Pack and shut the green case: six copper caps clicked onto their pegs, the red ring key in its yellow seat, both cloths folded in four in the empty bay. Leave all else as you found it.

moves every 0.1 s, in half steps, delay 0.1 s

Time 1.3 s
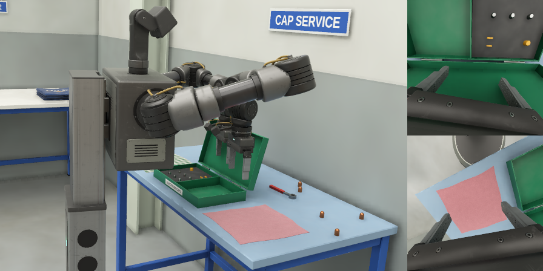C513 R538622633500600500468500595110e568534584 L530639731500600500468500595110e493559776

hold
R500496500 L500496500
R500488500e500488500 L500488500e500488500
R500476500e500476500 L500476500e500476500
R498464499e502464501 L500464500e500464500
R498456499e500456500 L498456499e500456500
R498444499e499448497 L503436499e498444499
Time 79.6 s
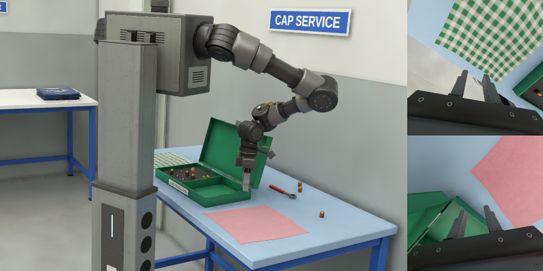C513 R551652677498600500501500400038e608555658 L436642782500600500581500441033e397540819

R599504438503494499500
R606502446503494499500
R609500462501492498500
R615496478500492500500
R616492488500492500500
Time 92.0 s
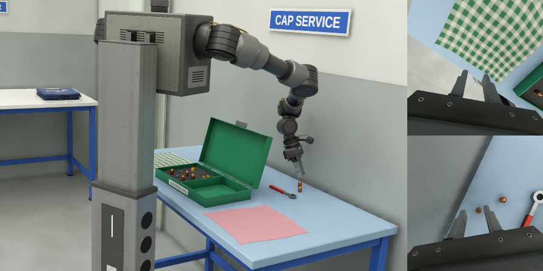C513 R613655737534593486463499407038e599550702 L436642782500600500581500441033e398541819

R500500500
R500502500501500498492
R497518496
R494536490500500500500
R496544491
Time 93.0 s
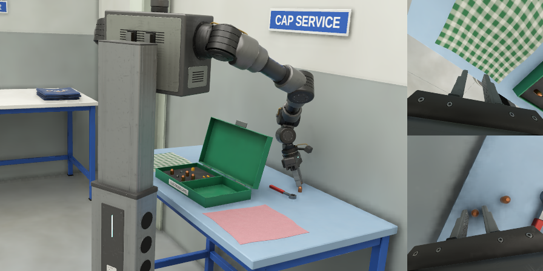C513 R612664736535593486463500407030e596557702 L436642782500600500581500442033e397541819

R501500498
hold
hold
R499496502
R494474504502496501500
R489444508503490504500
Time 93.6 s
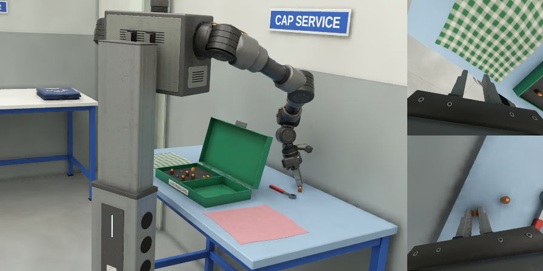C513 R612664736535593486463500407015e596556702 L436642782500600500581500441033e398541819

R475418514503478508500e536438482
R460404520503468513500e534430486
R446400526502462514500
R438404529500462513500
R433408531501462512500e512432511
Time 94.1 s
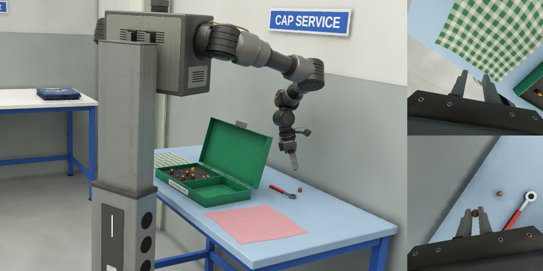C513 R605644740530595495483500401015e604543698 L436642782500600500581500441033e397540819

R428408531499460511500e503426524
R424408526497460510500e498420530
R419408522497460510500e492416534
R417412518498460508500e487412538
R416412515496460507500e477410540
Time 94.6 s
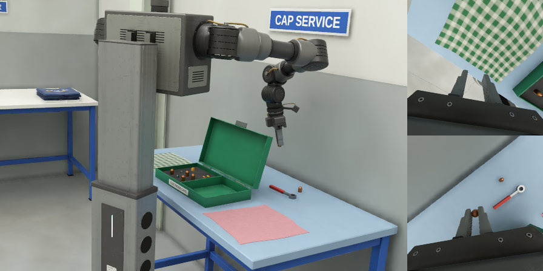C513 R587622746522597504516500401015e605524703 L436642782500600500581500442033e398541819

R412414513497460505500e472414542
R410416510497458505500e466414541
R406422508498458504500e460414543
R402432504496460503500
R394442500497460501500
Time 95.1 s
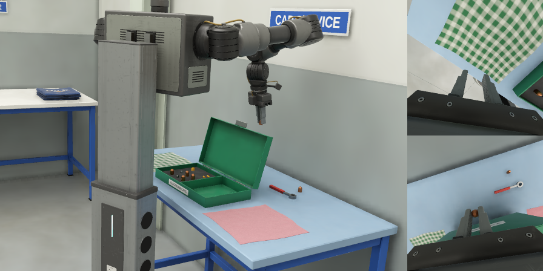C513 R566601749516598509549500413015e598503712 L436642782500600500581500441033e398541819

R388454499499460502500
R383476496500460500500e422464570
R380494493501460498500e404462579
R387520489501460498500e401492580
R392540487503460499500e403526576
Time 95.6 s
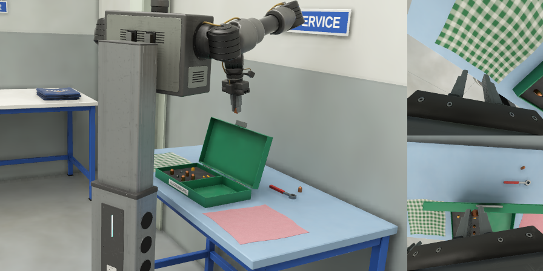C513 R538592749512598514576500435015e580492728 L436642782500600500581500441033e398541819

R399560486504460500500
R411572486505462498500
R417582487508460497500
R421586488508460497500
R425588489510460498500
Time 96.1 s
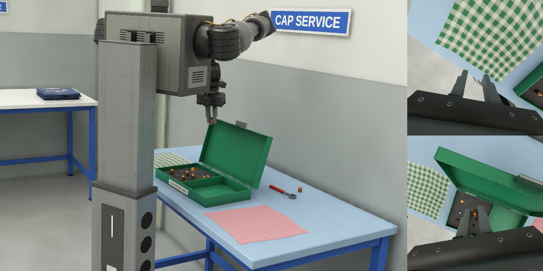C513 R514607746508597521593500464015e556506746 L436642782500600500581500441033e398541819

R428594488512460499500
R435596487513460500500e445618506
R438598489513462500500e462626492
R445596490513464500500e490636475
R448596491513468500500e514644455
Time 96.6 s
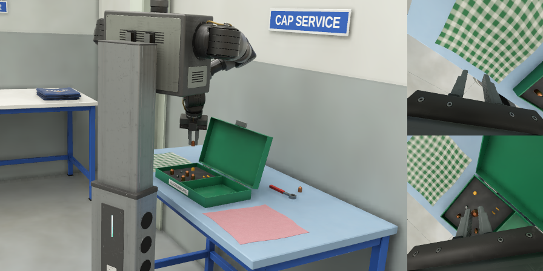C513 R496630743500595531600500498015e541534750 L436642782500600500581500441033e397541819

R462588492509478500500e532636442
R474574493504488500500e538616439
R489546495e529572456
hold
hold
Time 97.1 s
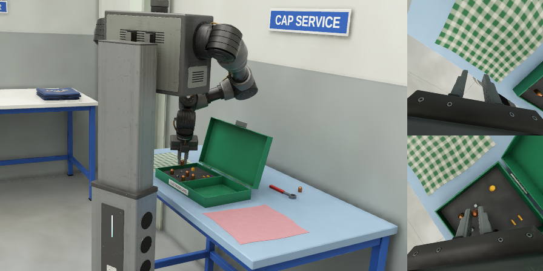C513 R487649741495593537599500515015e545563738 L436642782500600500581500441033e397541819

hold
R499508515e515514488
R498518526e523526476
R500520522e520524479
R500516509
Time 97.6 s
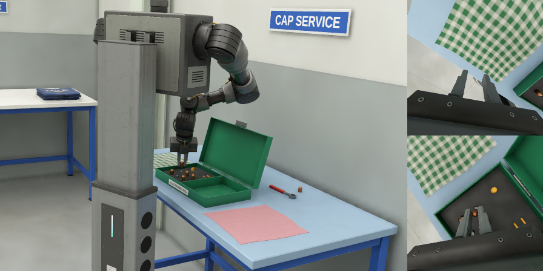C513 R486652744495593537599499515015e548566736 L436642782500600500581500441033e397541819

R502518501502500501500
R500522500
R500522500
R501520498
R500518500
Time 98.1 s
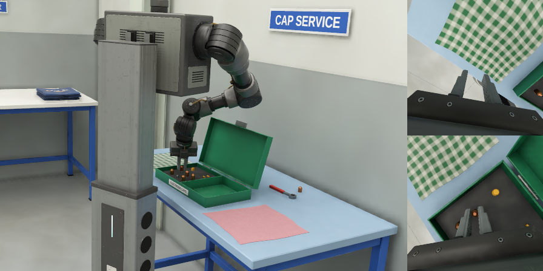C513 R487657745495593537599500515015e550569733 L436642782500600500581500441033e397541819

R500516500
hold
hold
R500502500
R500496500
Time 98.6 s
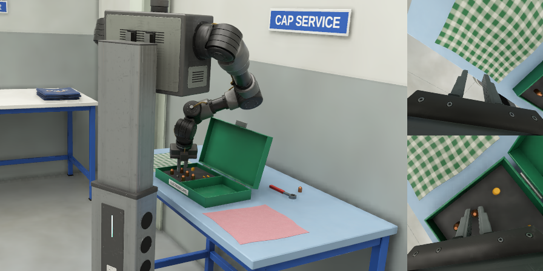C513 R487658745495592538599500515015e550570732 L436642782500600500581500441033e397541819

R500494500
hold
hold
hold
hold
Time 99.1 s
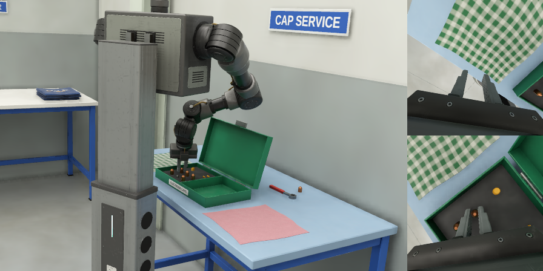C513 R487658745495593537599500515015e550570732 L436642782500600500581500441033e397541819

R500494500500500500515
hold
hold
R501500498
R504486500500498500500
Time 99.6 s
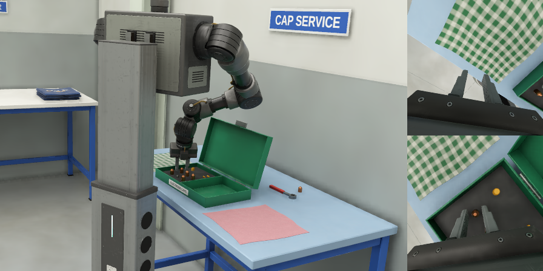C513 R486657745495593537599500515030e550570733 L436642782500600500581500441033e397541819

R511456501500496500500
R521426504498492499500
R533406506494484499500
R545396509492480498508e544404532
R555394510492480498500e554388526
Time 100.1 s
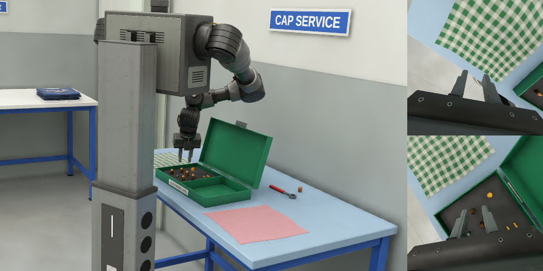C513 R490645745492593535598500521030e554562736 L436642782500600500581500441033e397541819

R560398510493482496500e553368525
R565400509493482496500e563364510
R569402506493482496500
R572404505492482498500
R576406505492482498500
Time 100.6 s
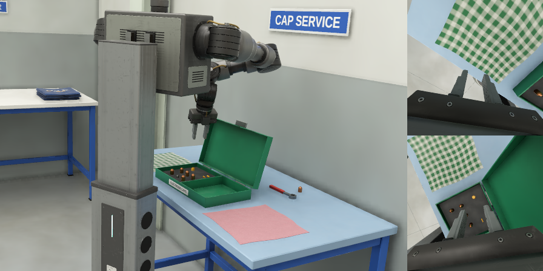C513 R505620748489595528593500536038e569532739 L436642782500600500581500441033e397541819

R581410503493484496500
R586414499493486496500
R590420495493486496500
R596432488493488496500
R601446482493488496500e573450401
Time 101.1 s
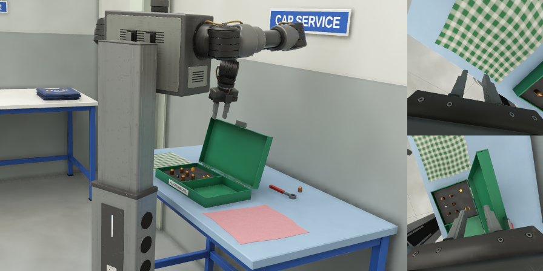C513 R525598748489597521587500549038e590510724 L436642782500600500581500441033e397541819

R607464476493490496500e569468396
R612484470493490496500e560488396
R611508463493490496500e555508398
R607530458494492495500e546518407
R602548458494492495500
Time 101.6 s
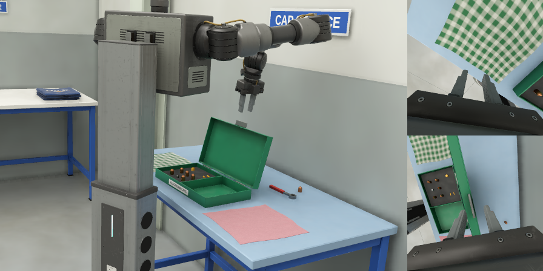C513 R552590742490598515582500557038e606504698 L436642782500600500581500441033e397541819

R595560459494494495500
R587570461494494495500
R584580462494494495500
R580584467496496495500
R579588469496498495500
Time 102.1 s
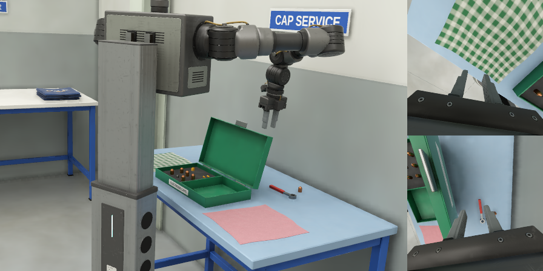C513 R575606732493599509579500561038e613514680 L436642782500600500581500442033e397541819

R576590469494498495500
R572590469494498495500
R569594475495498493500
R568596477496500494500
R564598476496500494500
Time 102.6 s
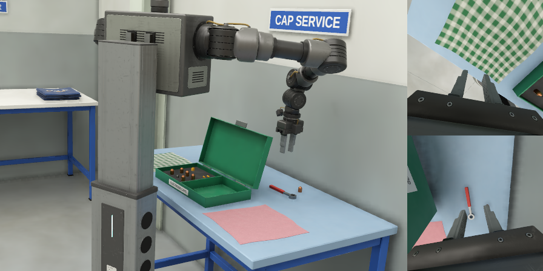C513 R594628724496600503578501563038e614526674 L436642782500600500581500441033e397541819

R561600477496502495500
R552592482496502495500
R538580488
R522556496
R507526499
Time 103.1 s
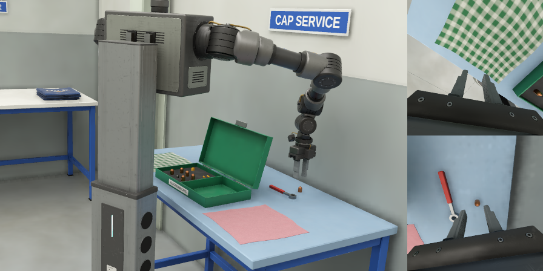C513 R608652719500600499578501562038e612539676 L436642782500600500581500441033e397541819

hold
R500498500
hold
R500504500
R499518502
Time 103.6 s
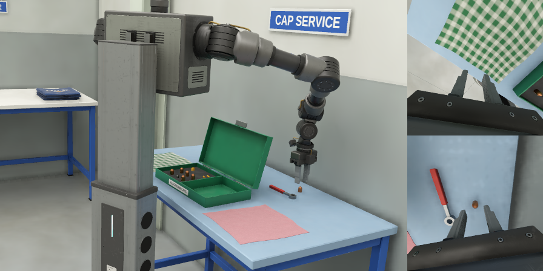C513 R609655719500600500578500562038e611541676 L436642782500600500581500441033e397541819

R498536504500500500492
R496544503
R499540502
R500526500
hold
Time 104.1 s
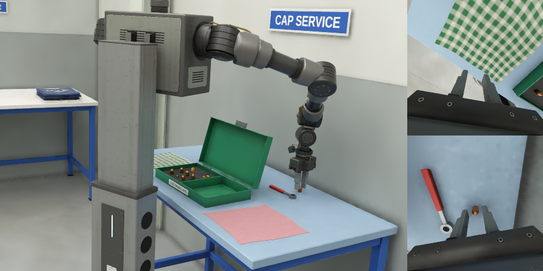C513 R609663719500600500578500562030e609547679 L436642782500600500581500441033e397541819

hold
R499498497500500500470
hold
R500500500
hold
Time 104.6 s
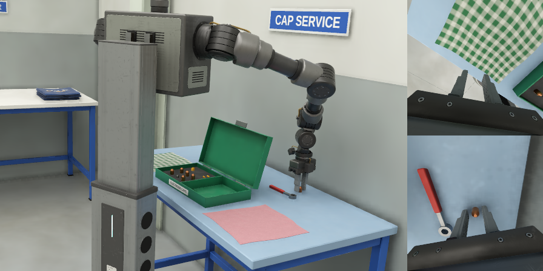C513 R609664719500600500578500562023e609547679 L436642782500600500581500441033e397541819

hold
hold
R499496497
R497474489
R493448474
R484436447e525448439
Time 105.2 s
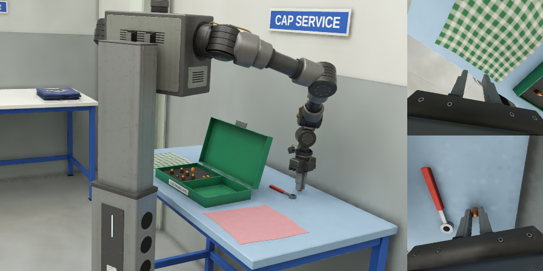C513 R609661718500600500578500562015e609546678 L436642782500600500581500441033e397541819

R476438420500502500500e523448420
R468450400
R466462395500502500500
R463476391
R461484392497502501500
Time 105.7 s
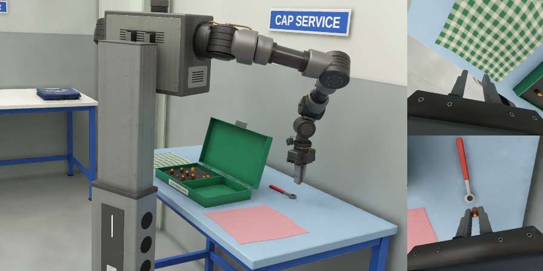C513 R602648697501600500579499561015e614535657 L436642782500600500581500441033e397541819

R457490390
R452496392500502500500
R441504400500502500500
R428510412
R413514442
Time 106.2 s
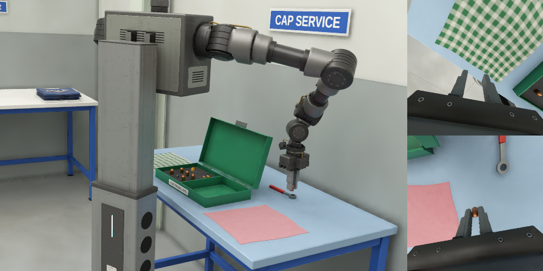C513 R590647671501600499580500560015e611533634 L436642782500600500581500441033e397541819

R397516472
R388514503e501554541
R390510527e500570565
R392504544
R395500552
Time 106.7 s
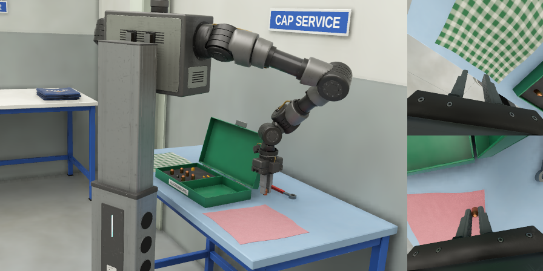C513 R564650668501600499580500560015e610543638 L436642782500600500581500442033e397541819

R397498560
R402498564
R405496566e433560724
R407494567e405544730
R406492569e381524724
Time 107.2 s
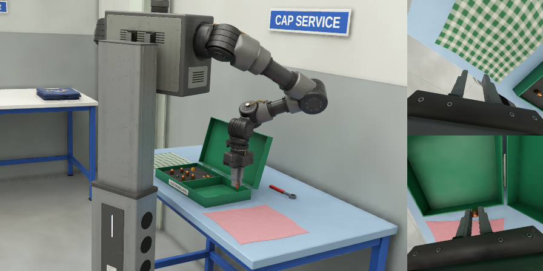C513 R539650683500600500580500560015e603561680 L436642782500600500581500441033e398541819

R408492570e368508696
R410492571e370498658
R407492572500498500500e370484631
R408492570e377470612
R409494572e391470586
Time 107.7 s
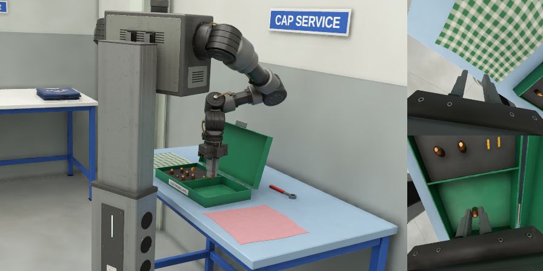C513 R516648701500600500579500561015e572564724 L436642782500600500581500441033e397541819

R409496572500498500500e405480562
R409496572e415486544
R411500573502498501500e421488536
R414504571
R427514559
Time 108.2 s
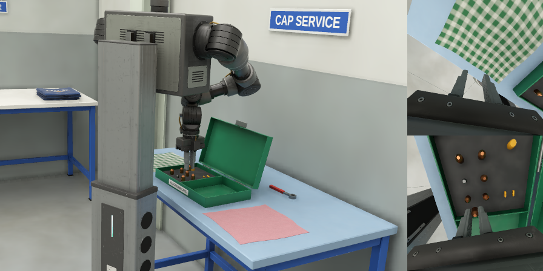C513 R493647719500600500578500562015e548558740 L436642782500600500581500441033e397541819

R443518545
R471514526
R490506511
hold
hold
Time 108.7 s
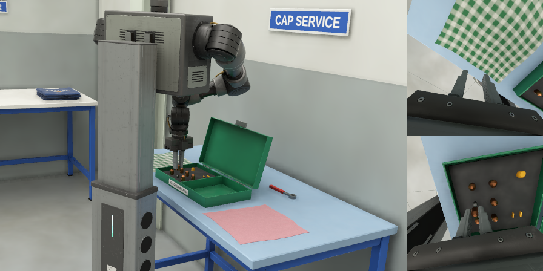C513 R483650727500600500578500562015e538559742 L436642782500600500581500441033e397541819

hold
R499516502
R498530504
R499534502
R500528500
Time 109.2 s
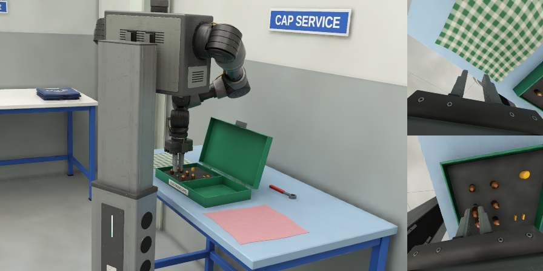C513 R483654728500600500578500562015e538561741 L436642782500600500581500441033e397541819

R500522500
R500520500e507524486
R500518500e510528480
R501516498e509526482
Re504518488
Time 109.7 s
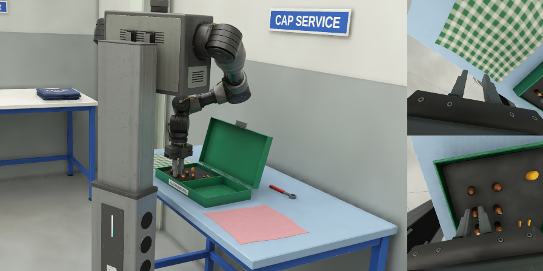C513 R483659728500600500578500562015e539566738 L436642782500600500581500441033e397541819

hold
R501502498
R501496498
R501494498
hold
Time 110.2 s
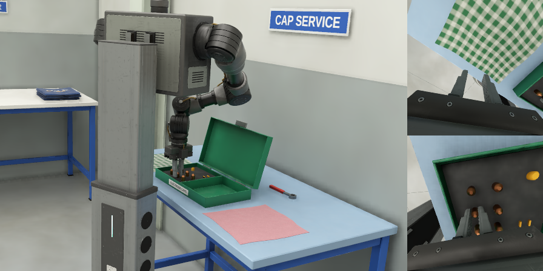C513 R483659728500600500578500562015e539568737 L436642782500600500581500442033e397541819

hold
R501494498500500500515
hold
hold
hold
R502496496
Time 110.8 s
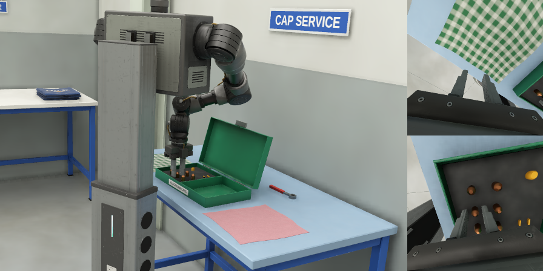C513 R483658728500600500578500562030e539567738 L436642782500600500581500441033e397541819

R515478488
R532460472498498499500
R558454453e543462508
R576462435498498499504e553458507
R589474427e564470494
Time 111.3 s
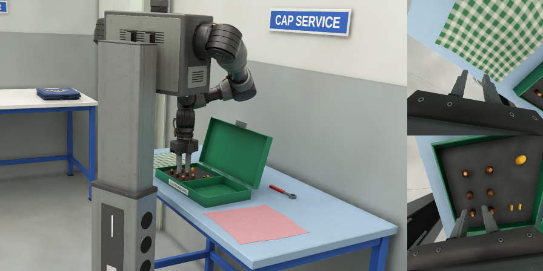C513 R491651721500600500578500563030e544563739 L436642782500600500581500441033e397541819

R593482424
R592488426
R592492426
R594494427
R596496426
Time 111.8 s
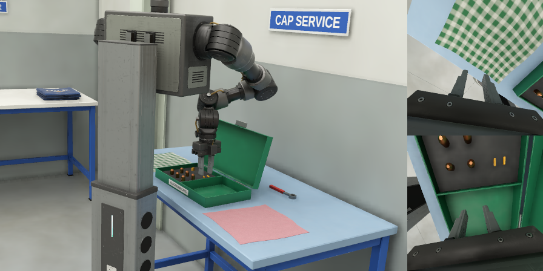C513 R514647703500600500578500563034e563560732 L436642782500600500581500441033e397541819

R595496429
R595498429500500500500e638504344
R595498432502500501500
R595498434
R598498436504500502500
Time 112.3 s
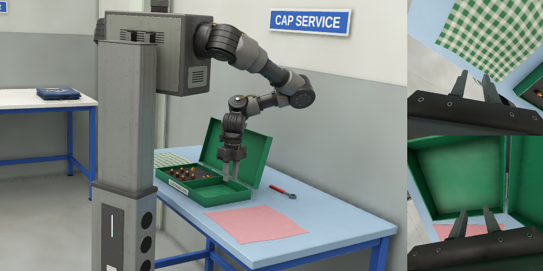C513 R538646685500600500578500563034e595560700 L436642782500600500581500441033e397541819

R601496439
R605494444504502502500
R607492449505502503500
R609490459506502505500
R613488468
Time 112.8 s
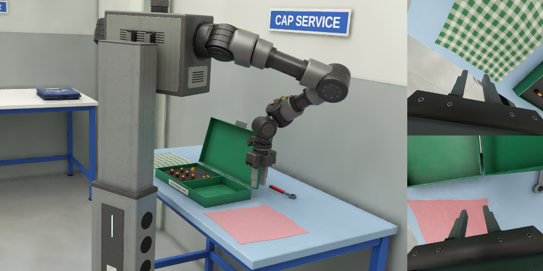C513 R563645671498600502578500562034e611544643 L436642782500600500581500441033e397541819

R615488482505502503500
R614490498505502503500
R603492531507502504500
R589494563506502505500
R559502591506504505500e519512559
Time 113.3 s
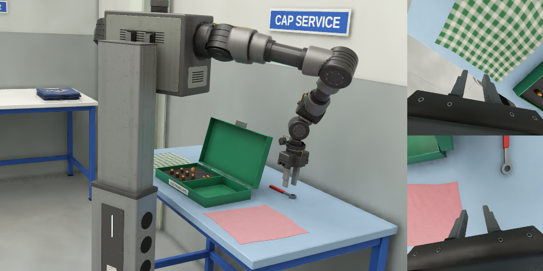C513 R590643671495600507579500561034e608530623 L436642782500600500581500442033e397541819

R529510609504504505500e524522584
R505518617505504503500e522528597
R487524617507504504500
R477532612507504504500
R473536605507504504500
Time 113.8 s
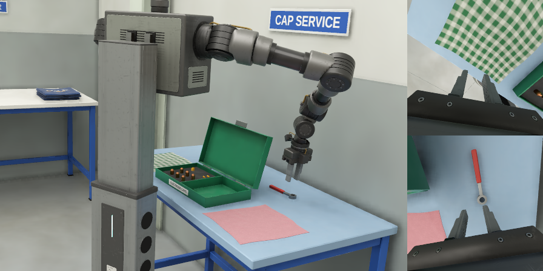C513 R595647699491599513581500558034e613536642 L436642782500600500581500441033e397541819

R474542586505502503500
R480542562
R488530532502500501500
R495514511
hold
